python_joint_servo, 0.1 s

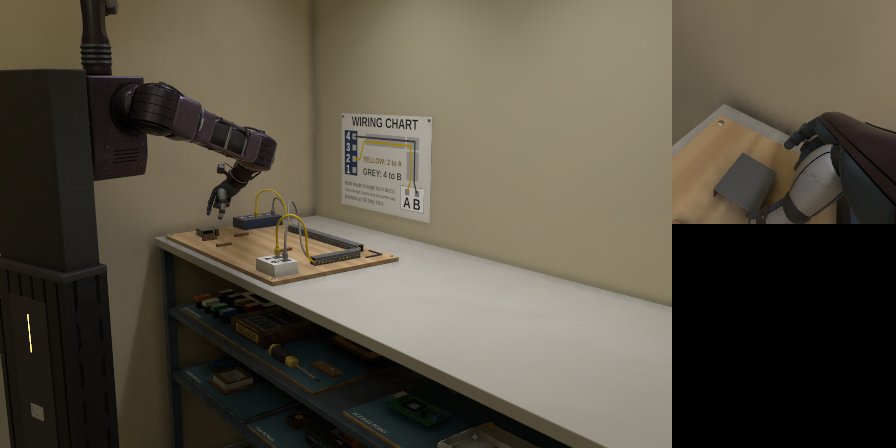R joints 69 10 -85 62 104 -53 -24, 508 109 924, -32 12 -94, 36 93 -1, 48, tips 13 -2 104, 13 81 105, 5 36 63, -8 34 56, -18 33 50. Torso joints 737. Base. Camera -911 -1291 1287, 81 55 -20, 56 -83 0
arm.servo_j([1.199, 0.182, -1.480, 1.073, 1.812, -0.927, -0.414])
arm.gripper.move(0.048)
arm.move_thumb(0.013, -0.002, 0.104)
arm.move_index(0.013, 0.081, 0.105)
arm.move_middle(0.005, 0.036, 0.063)
arm.move_ring(-0.008, 0.034, 0.056)
arm.move_little(-0.018, 0.033, 0.050)
torso.move(0.737)
base.move(0.000, 0.000, 0.000)

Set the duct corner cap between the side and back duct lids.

arm.servo_j([1.199, 0.176, -1.483, 1.069, 1.812, -0.922, -0.406])
